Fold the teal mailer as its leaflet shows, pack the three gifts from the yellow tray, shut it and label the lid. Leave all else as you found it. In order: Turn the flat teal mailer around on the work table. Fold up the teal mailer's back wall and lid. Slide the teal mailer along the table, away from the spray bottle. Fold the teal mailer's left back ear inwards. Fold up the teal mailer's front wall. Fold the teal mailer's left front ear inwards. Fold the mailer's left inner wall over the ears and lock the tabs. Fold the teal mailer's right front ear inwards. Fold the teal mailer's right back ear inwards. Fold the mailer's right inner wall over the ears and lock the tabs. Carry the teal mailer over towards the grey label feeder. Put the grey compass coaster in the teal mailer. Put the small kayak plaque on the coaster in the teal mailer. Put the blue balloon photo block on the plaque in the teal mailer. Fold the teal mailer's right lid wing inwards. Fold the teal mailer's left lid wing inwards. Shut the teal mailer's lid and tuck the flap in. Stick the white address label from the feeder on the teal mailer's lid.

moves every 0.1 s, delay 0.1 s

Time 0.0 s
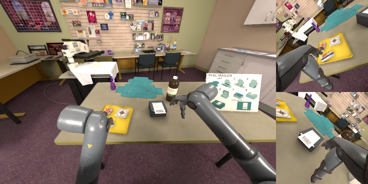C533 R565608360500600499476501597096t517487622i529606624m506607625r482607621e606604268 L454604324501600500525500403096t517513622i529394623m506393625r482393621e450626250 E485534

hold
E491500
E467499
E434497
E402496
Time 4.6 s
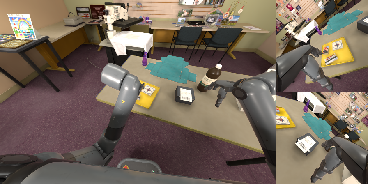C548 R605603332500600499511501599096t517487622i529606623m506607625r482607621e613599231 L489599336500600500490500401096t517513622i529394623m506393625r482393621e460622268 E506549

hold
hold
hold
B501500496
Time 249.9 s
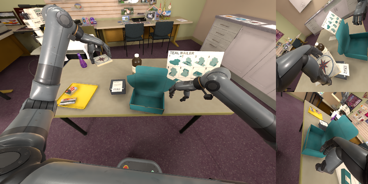C548 R560612337500600500417500556042t517518623i526576624m506576625r485576621e621583248 L451571375501600501422501437085t517502624i528401625m506400625r486457556e405581300 E506549

L546499486500518500500e507491509
L543499484500518499500
L544499483500519499500
L544499483500518500500
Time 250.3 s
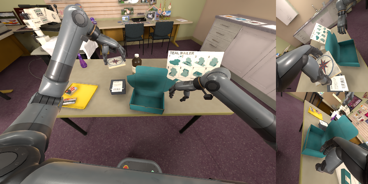C548 R560612337500600500417500556042t517518623i526576624m506576625r485576621e621583248 L471571369502600500407501462085t517502624i528401625m506400625r486457556e411579305 E506549

L544500483500518500500
L543500482500518500500
L543500482500518500500e515489511
L544502483500518499500e516489511
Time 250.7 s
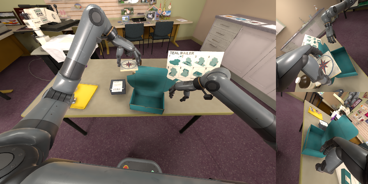C548 R560612337500600500417500556042t517518623i526576624m506576625r485576621e621583248 L490571361501600500401501490085t517502624i528401625m506400625r486457556e420578310 E506549

L541509484500517499500e521497509
L533524487500514500500
L522539492500509500500
L510548497500504499500
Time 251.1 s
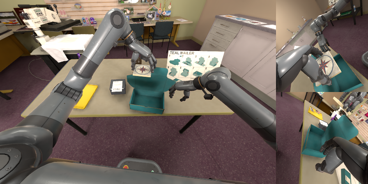C548 R559612337500600500417500556042t517518623i526576624m506576625r485576621e621583248 L508576354501600499401501515085t517502624i528401625m506400625r486457556e428576314 E506549

L502551499
L499552500500500500500
L500551501
L500549501
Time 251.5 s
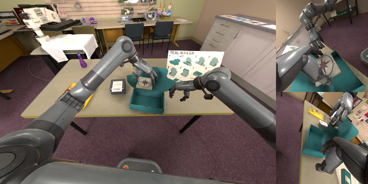C548 R560612337500600500417500556042t517518623i526576624m506576625r485576621e621583248 L511599352502600499402502519085t517502624i528401625m506400625r486457556e427587308 E506549

L500547500t501471501
L500542500
L500538500
L499533501
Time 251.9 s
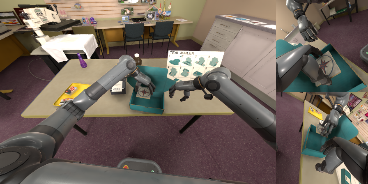C548 R560612337500600500417500556042t517518623i526576624m506576625r485576621e621583248 L511620352502600499402502519085t517502624i528401625m506400625r486457556e425595303 E506549

L499531500
L500531500
L500530500
L500527500
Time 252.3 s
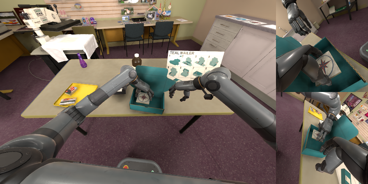C548 R560612337500600500417500556042t517518623i526576624m506576625r485576621e621583248 L511635352502600499402502519085t516503624i528401625m506400625r486457556e426599299 E506549

L500522500
L500517500
L500513500
L500507500
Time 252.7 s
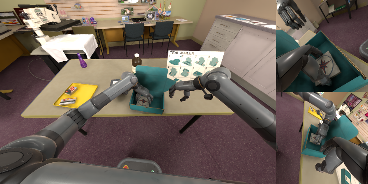C548 R560612337500600500417500556042t517518623i526576624m506576625r485576621e621583248 L511645352502600499402502519085t516503624i528401625m506400625r486457556e427602297 E506549

hold
hold
hold
Lt501485501i500507501m500508500
L500501500t500499500i500500501m500500501
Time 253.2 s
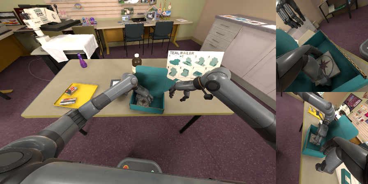C548 R560612337500600500417500556042t517518623i526576624m506576625r485576621e621583248 L511646353502600499402502519086t516503624i528401625m506400625r486457556e427602297 E506549

Lt500501500i500499500m500499500
L500498500t500501500i500499500m500498500
L499491500t500501500i500499500m500498500
L499483500t500501500i500497499m500497500
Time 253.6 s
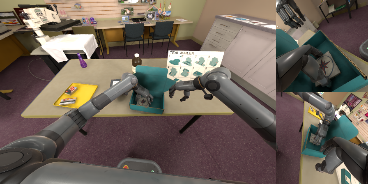C548 R560612337500600500417500556042t517518623i526576624m506576625r485576621e621583248 L511646352502600499402502519090t516506624i528401626m506399625r486457556e427602297 E506549

L500472500t500505499i501492498m500495500r500501504
L500464499t501506499i501494498r500503506
L500459499r500502507
L500460500r500501506
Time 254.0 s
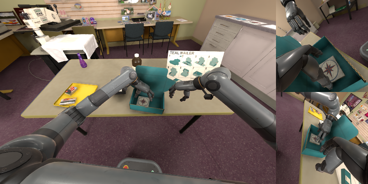C548 R560612337500600500417500556042t517518623i526576624m506576625r485576621e621583248 L511632352502600499402502519096t517510623i529395624m506394625r487459560e426599299 E506549

L500475499r500500505
Lt500501500
hold
hold
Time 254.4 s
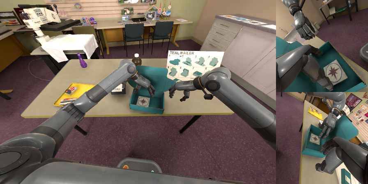C548 R560612337500600500417500556042t517518623i526576624m506576625r485576621e621583248 L511624352502600499402502519096t517512622i529395624m506394625r487460566e425596302 E506549

L500478500t500498501i499506501m500502500
L500455499t500493502i499512501m500508500
L500447499t500487502i499514501m500512500
L500448499i499512500m500512500
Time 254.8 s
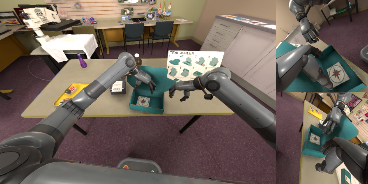C548 R560612337500600500417500556042t517518623i526576624m506576625r485576621e621583248 L511611352502600499402502519091t517509623i528404625m506398625r487460566e425593304 E506549

L498448500t500488500i500504500m500512500
L494449500500498500500t500492499i500504500m500505500
L484454502500494500500t500498499m500505500
L473461505499489500500i500501500m500501500
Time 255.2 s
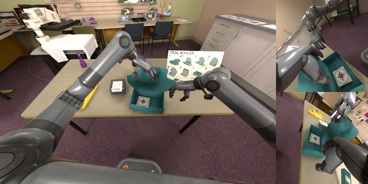C548 R559612337500600500417500556042t517518623i526576624m506576625r485576621e621583248 L509589353502600500401502516067t517494624i527412625m506410625r487460566e426584310 E506549

L462474507499485500500t500496500i500503500m500504500
L456486508500483499500t500498500i500501500m500502500
L454495509500482500500t500495501
L454499509500482500500t499500500i500499500
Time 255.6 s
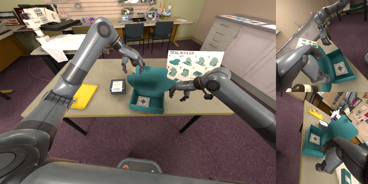C548 R560612337500600500417500556042t517518623i526576624m506576625r485576621e621583248 L492579356502600500400502493063t517493623i527414625m506413625r487460566e417581308 E506549

L455500509500482500500
L455501509499482500500
L454501509499482500500t500501500
L454500509500482500500
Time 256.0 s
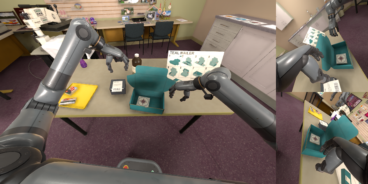C548 R560612337500600500417500556042t517518623i526576624m506576625r485576621e621583248 L471579361503600499406502466063t516493624i527413625m506413625r487460566e405582299 E506549

L455499508500482500500
L455500508500482501500
L454500506500481501500
L454500504500481500500
